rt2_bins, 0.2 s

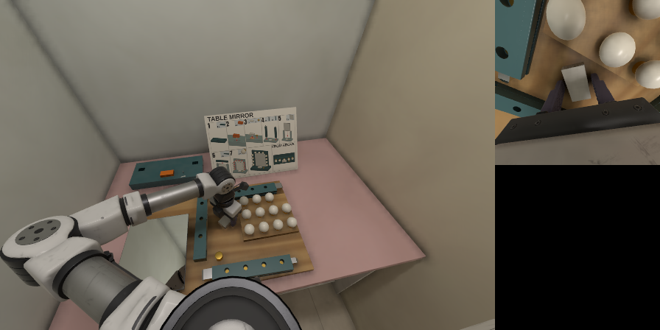R 612 -14 30, 0 0 -100, -77 -64 0, 51. Base. Head -12 44. Camera 250 -17 664, 70 -14 -70, -20 -98 0

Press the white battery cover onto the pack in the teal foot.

0 128 128 128 128 128 128 230 128 128 128 128 128
